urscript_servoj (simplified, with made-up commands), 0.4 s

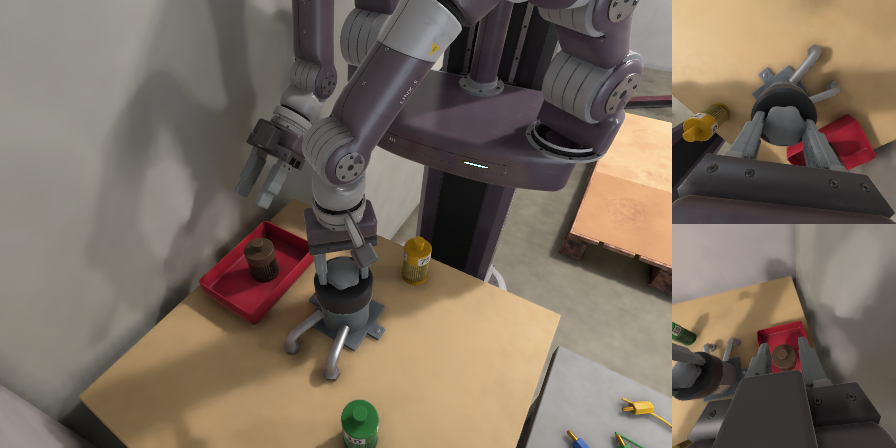R joints 6 -7 46 133 1 -44 -2, 411 -228 181, 78 -9 -62, -10 -99 2, 40. L joints -30 29 26 82 1 43 -109, 438 -32 129, 0 -1 -100, 67 -74 1, 54. Torso joints 611. Base. Camera 758 195 625, -57 -42 -71, -54 84 -5
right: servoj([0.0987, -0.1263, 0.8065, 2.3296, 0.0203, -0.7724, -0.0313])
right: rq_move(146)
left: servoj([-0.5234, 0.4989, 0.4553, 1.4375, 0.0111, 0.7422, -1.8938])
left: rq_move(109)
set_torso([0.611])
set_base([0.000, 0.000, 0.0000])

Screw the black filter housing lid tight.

right: servoj([0.0976, -0.1259, 0.8062, 2.3290, 0.0218, -0.7719, -0.0318])
left: servoj([-0.5193, 0.4998, 0.4584, 1.4352, 0.0120, 0.7402, -2.7138])
left: rq_move(63)
